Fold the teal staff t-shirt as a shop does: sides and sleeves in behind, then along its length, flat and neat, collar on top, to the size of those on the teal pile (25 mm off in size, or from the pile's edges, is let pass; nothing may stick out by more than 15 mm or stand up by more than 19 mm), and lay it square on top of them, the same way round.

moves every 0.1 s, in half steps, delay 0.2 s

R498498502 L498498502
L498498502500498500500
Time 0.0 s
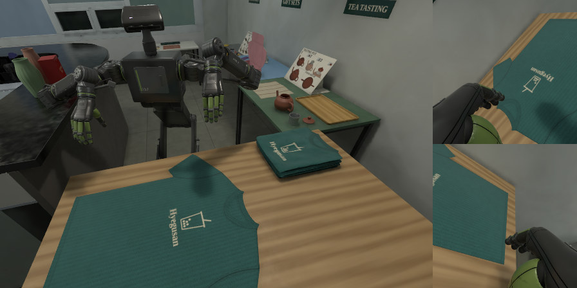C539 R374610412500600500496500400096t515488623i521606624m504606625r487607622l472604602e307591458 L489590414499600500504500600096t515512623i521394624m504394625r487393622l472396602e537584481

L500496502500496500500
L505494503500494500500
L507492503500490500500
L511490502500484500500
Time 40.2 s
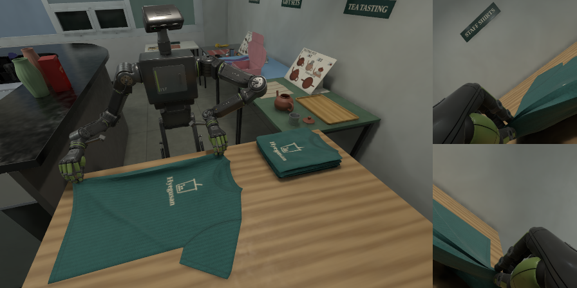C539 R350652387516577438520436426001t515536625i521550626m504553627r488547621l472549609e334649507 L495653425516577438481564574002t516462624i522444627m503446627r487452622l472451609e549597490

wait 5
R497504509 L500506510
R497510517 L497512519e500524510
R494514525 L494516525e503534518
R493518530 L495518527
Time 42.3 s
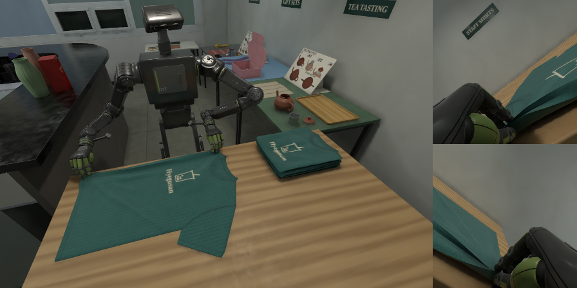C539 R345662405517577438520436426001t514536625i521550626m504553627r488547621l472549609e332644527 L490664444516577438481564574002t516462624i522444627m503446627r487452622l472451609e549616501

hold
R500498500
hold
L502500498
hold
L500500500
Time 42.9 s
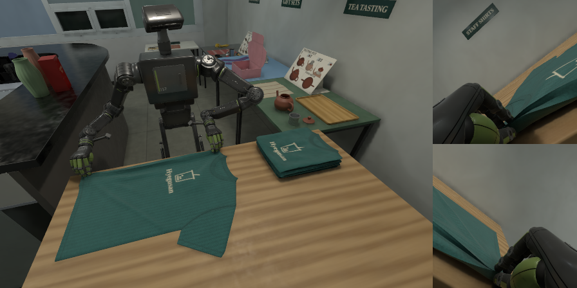C539 R345662405517577438520436426001t514536625i521550626m504553627r488547621l472549609e332644527 L490664444516577438481564574002t516462624i522444627m503446627r487452622l472451609e549616501

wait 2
Rt505537482 L502498500
R502494500t503527488i499490495m501496496r499506501l498506501 L502496500t502476489i498515494m502505496r500495501l498494501
R500492502t501503497i500508501m500511500r499514501l498519502 L500492502t500499497i499495499m501490499r500486501l498483502
R500492502t500483499i499522500m500524500r500525502l499526500 L501492504t499518500i499482499m501484499r499477500l499476501
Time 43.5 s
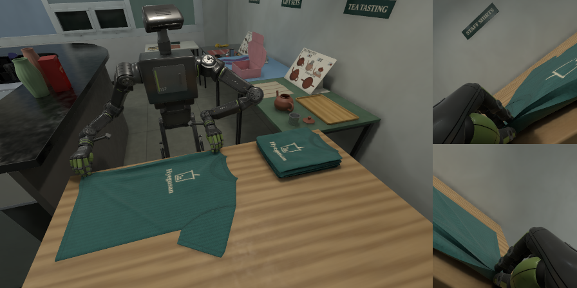C539 R345662405517577438520436426001t515536625i522551626m504554627r487548621l472550610e332644527 L490664443516577438481564574002t516462624i522444627m503445627r487450622l472450609e549616501

R501492504t500477500i499524499m500518499r500523500 L501492504t499523501i499479498m500481499r500478499l502478499
R501492504t500479501i499520499m500513499r501515499l501509499 L499492504t499522501i499483498m500485499r501486499
R499492506t500491500i500508499r501507499l502507499 L499492504t500509500i500493499m500493499r501493499l502493499
R499492508t500498500 L499492506t500502500i500499500m500498500
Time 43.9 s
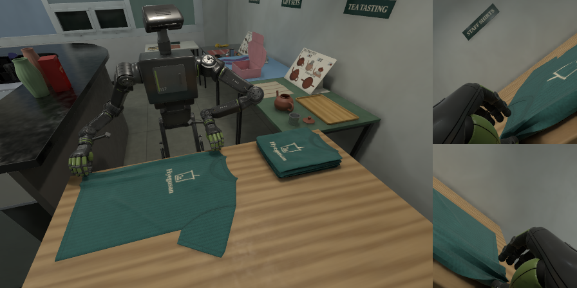C539 R345661406516577438520436426042t515518624i521575626m504575626r487575622l471575610e332644528 L490662444516577438481564574042t515482624i521424625m504425625r487426622l472424610e549616502

R500492510 L498492511
R498492513l500501500 L497492515l500499500
R495492519 L495494519e500512512
R494490525 L494492525e502518522
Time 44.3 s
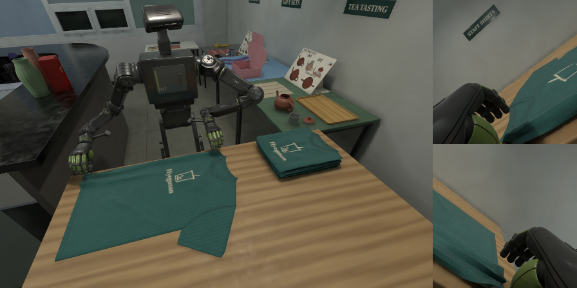C539 R344659408517577438520436426046t515516624i521577625m504577626r488577622l473580609e331643530 L489660446516577438481564574046t515484624i521423625m504423625r487423622l473421609e549616502

R493486530504500501500 L493488530504500501500e502514522
R493482532509500503500 L495484529509500503500e502510524
R494472525515500503500 L496476525513500504500e506502521
R495468519517500505500 L496482513511500502500e504502511
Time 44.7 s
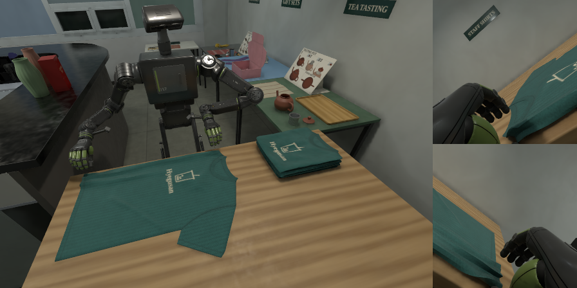C539 R343657414516579441521438424046t515516624i521577625m504577626r488577622l472580609e330639535 L488658453516579440480562576046t515484624i521423625m504423625r487423622l472421609e550619507

R497478509513500504500 L498492502
R500492502
hold
L502500500
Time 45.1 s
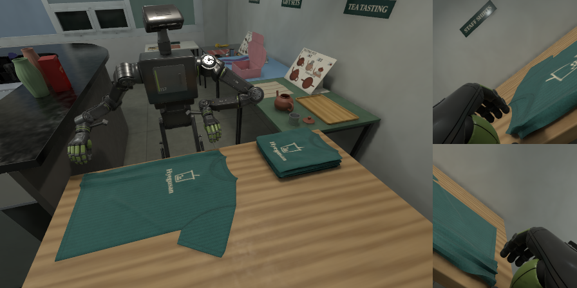C539 R342652417514584448522446419046t515516624i521577625m504577626r488577622l472580609e328637535 L487656454515582444479558579046t515484624i521423625m504423625r487423622l472421609e551619509

hold
hold
R502500498
R501502496
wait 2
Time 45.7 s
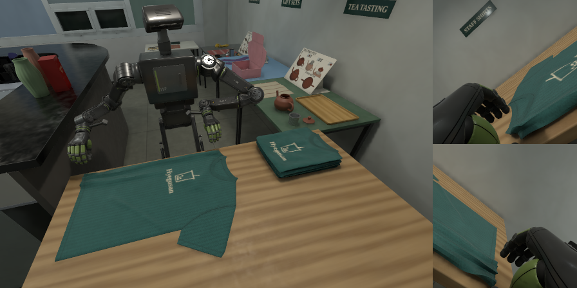C539 R342653417514584448522446419046t515516624i521577625m504577626r488577622l472580609e328637535 L487656455515581444479558579046t515484624i521423625m504423625r487423622l472421609e551619509

hold
R515490493502500500500t500505500i500496500m500494499r500495500l500495500 L500494486504500501500t500495500i500505500m500505500r500505500l500504500
R530480485506500501500 L497490472509500503500
R539474477509500503500t500505500i500496500m500496500l500496500 L496484464513500504500t500495500i500505500m500505500l500504500
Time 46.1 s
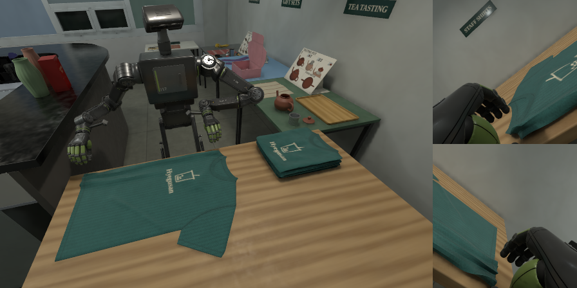C539 R343652417514584448522446418044t515517624i521576625m504576625r488576622l472578609e328637534 L487655454515582445479557580044t515483624i521424625m504424625r487424622l472422609e551619508

R542474474511502502500i500499500m500500501l500498500 L497480462515500505500t501493499m500501500l500502500
R546472473511502502500t501510499i500495500m500498500 L501474459515500503500t501500500i500499500
R550470471511500502500t500502500i500499500m500499500 L504474457513500504500t500494499i500503500m500502500e503466473
R559470467513500504500t500508498i500495499m500497499 L506472454513500504500t500502500i500501500m500501500e503462473
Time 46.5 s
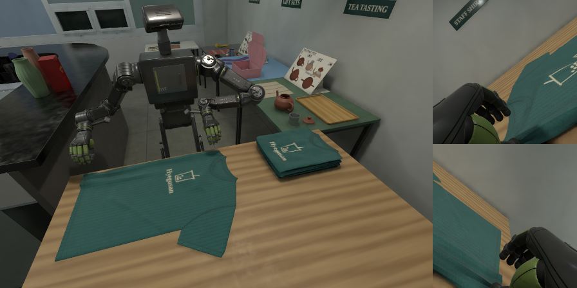C539 R352647412512588455522453415033t515524624i521572625m504572625r488572622l472574609e327641523 L486652445512588454477548585033t515476624i521428625m504428625r487428622l472425609e551614503

R565470464513500504500t499496500i500501500m500501500 L509472450515500503500i500501500e502464477
R568470461511500502500m500501500 L511472447515500505500i500499500e503464481
R568472459511500502500 L512470445515500505500
R561472453513500504500t500497501 L514470445515500503500
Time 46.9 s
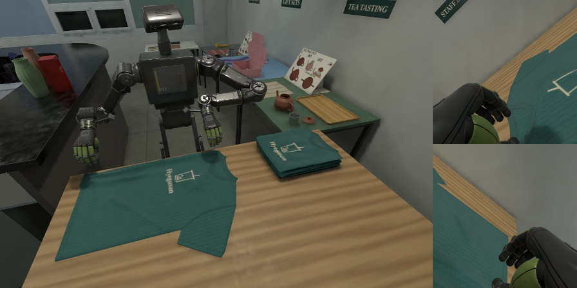C539 R365641404510592463523462411031t515525623i521570625m504571625r488572622l472574609e326643503 L488646435509593464476537590033t515477624i521430625m504429625r487428622l472426609e551606498

R547472447515498503500 L516470442515500503500
R529472438515498503500 L518468442515500503500
R516472430513500504500e523470400 L520468444513500504500e497466482
R505472424513500504500e530468407 L523470445513500506500
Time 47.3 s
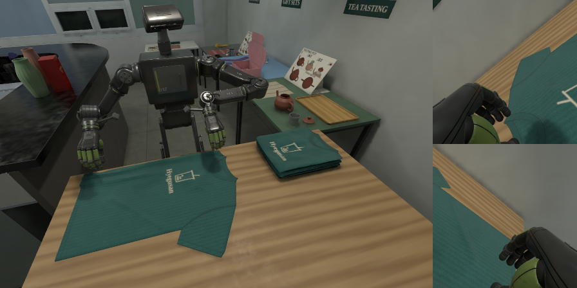C539 R376636392507596474525473407034t515522624i521571625m504571625r488572622l472574609e327637478 L491640422507597476475525593034t515478624i521429625m504429625r487428622l472426609e551599493

R500472421514500501500 L525472447513500504500
R494476420514500501500 L525474447513500504500
R488482423513500504500 L525478447513500504500
R483488430511500504500 L523480447511500502500
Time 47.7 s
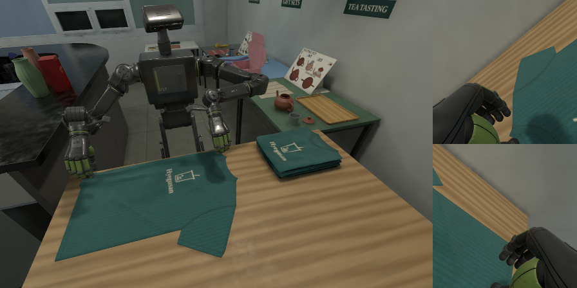C539 R375631375504599485525485404034t515522624i521571625m504571625r488572622l472574609e334629459 L496634410504599486474514596034t515478624i521429625m504429625r487428622l472426609e549593489

R480492436509500503500 L523484449509500503500
R476496443506500501500 L522488451509500503500
R468496449507500503500 L522488453507500503500
R465498453507500503500 L519490456506500501500
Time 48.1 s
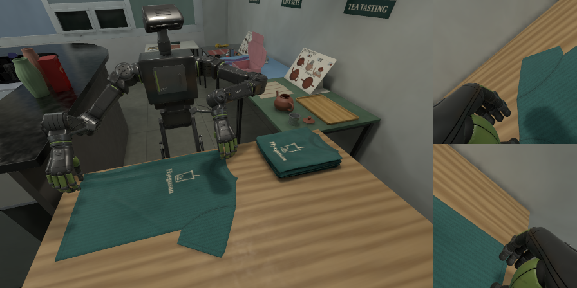C539 R371630360502600494525494403034t515522624i521571625m504571625r488572622l472574609e340621447 L501631398501600495474506596034t515478624i521429625m504429625r487428622l472426609e545591483

R466496457504500501500 L517492460506500501500e480488477
R467498463504500501500 L516494465504500501500e480486477
R470496471 L515496471502500502500
R483496485500500502500 L508496486
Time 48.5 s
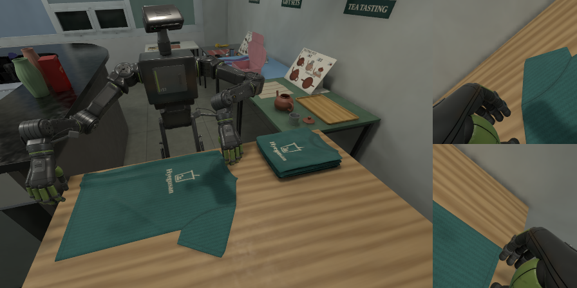C539 R363630350501600499525499403034t515522624i521571625m504571625r488572622l472574609e344614441 L505630388500600499474501597034t515478624i521429625m504429625r487428622l472426609e541588478

hold
hold
L503498504
hold
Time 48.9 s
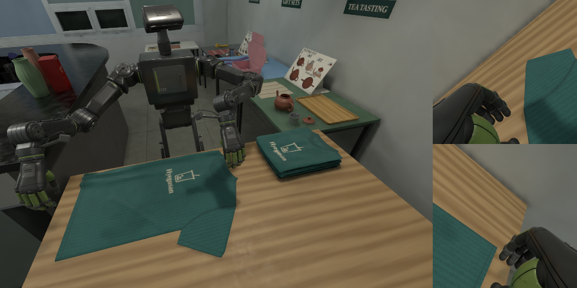C539 R361630348500600500526500403034t515522624i521571625m504571625r488572622l472574609e345611439 L506630386500600500474500597034t515478624i521429625m504429625r487428622l472426609e540588477

hold
hold
R501496504 L500498502
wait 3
Re496492499
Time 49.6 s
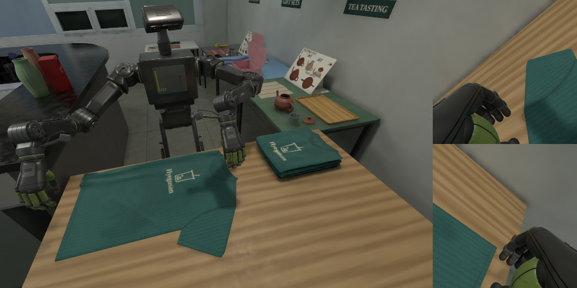C539 R361630348500600500525500403034t515522624i521571625m504571625r488572622l472574609e345612440 L506630386500600500474500597034t515478624i521429625m504429625r487428622l472426609e539588477

R500496502e482482503
R500494502e472472505
Re470470505
Re472468505
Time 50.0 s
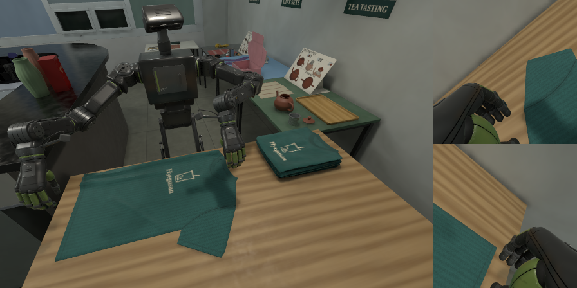C539 R361630348500600500526500403034t515522624i521571625m504571625r488572622l472574609e341608440 L506630386500600500474500597034t515478624i521429625m504429625r487428622l472426609e539588477

Re476466504
Re482470503
Re483470505
Re484466503
